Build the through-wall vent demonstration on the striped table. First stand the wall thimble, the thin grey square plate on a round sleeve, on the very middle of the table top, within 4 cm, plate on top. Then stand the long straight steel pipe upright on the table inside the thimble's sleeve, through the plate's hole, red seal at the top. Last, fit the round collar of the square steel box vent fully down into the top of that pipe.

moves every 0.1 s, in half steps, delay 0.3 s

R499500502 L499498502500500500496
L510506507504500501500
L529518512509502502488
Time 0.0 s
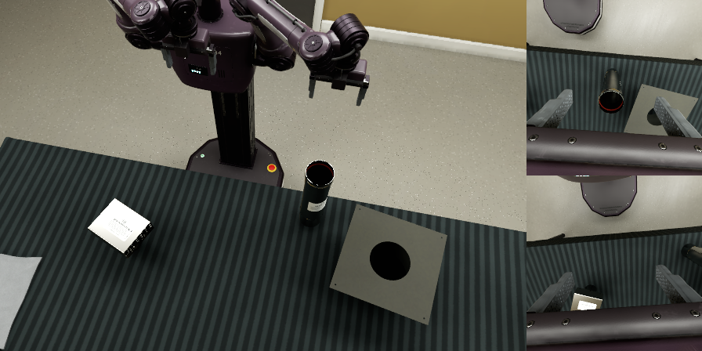C561 R454732461500600500598500480110e395691510 L548730435500600500598500480110e494694488

R499498502 L552530520517504501500
L572542527523504502492
L584548530528504502500
L588550531528504504500
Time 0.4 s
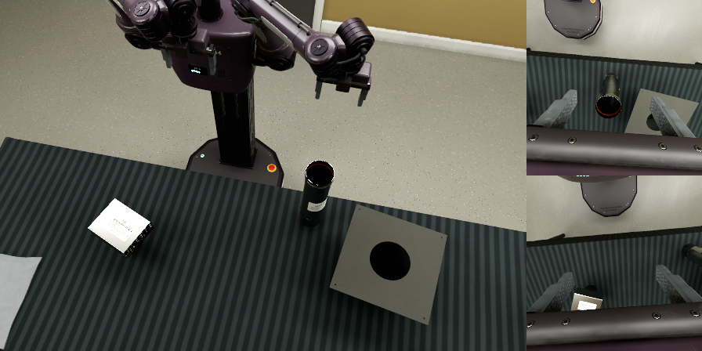C561 R454732461500600500598500480110e395691510 L553732436499600505598502479098e496694487

L589550533530506504500
L590546536532506501500
L590540543532506501500
L589534549534504501500
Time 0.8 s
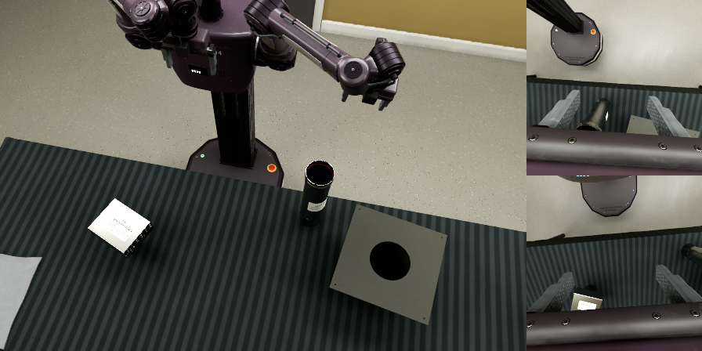C561 R454732461500600500598500480110e395691510 L572743442496596526597510477090e505696476

L587524556535504500500
L584514561536504502480
L579504564538504501500
L576496567537504500500
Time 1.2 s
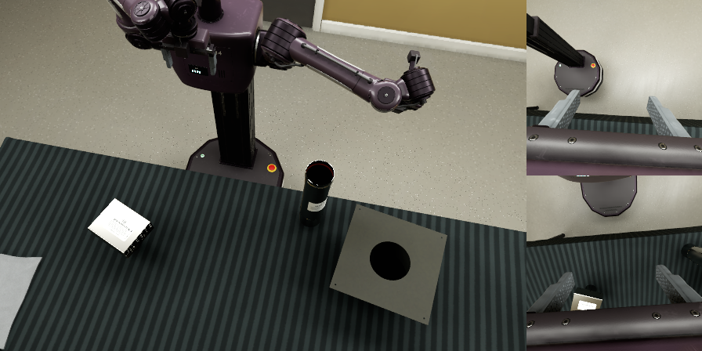C561 R454731461500600500598500480110e395691510 L592752451496587550596518477090e515704461

L570488569537502498500
L563482567537502500500
L555474561537502500500
L549466552537502500500
